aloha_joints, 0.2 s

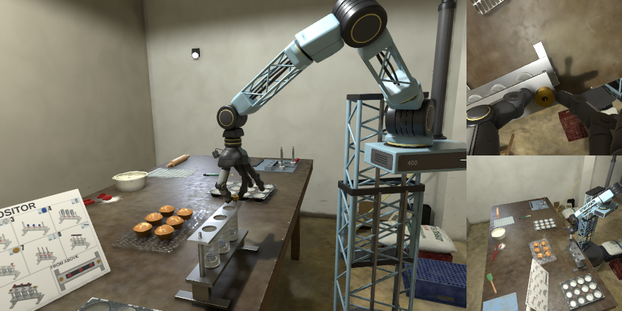R joints 51 51 -51 103 50 52 107, 102 -668 214, 0 0 -100, -62 79 0, 35, tips 0 -30 175, 30 116 164, 0 28 178, -30 114 165. Torso joints 720. Base. Camera 1129 -757 566, -98 8 -20, 9 100 -3
[0.883, 0.891, -0.890, 1.791, 0.874, 0.903, 1.870, 0.23, 0.000, -0.030, 0.175, 0.030, 0.116, 0.164, 0.000, 0.028, 0.178, -0.030, 0.114, 0.165, 0.720, 0.000, 0.000, 0.000]

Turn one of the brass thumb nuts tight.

[0.933, 0.846, -0.807, 1.791, 0.795, 0.858, 1.521, 0.23, 0.000, -0.030, 0.175, 0.030, 0.124, 0.157, 0.000, 0.028, 0.178, -0.030, 0.123, 0.159, 0.720, 0.000, 0.000, 0.000]
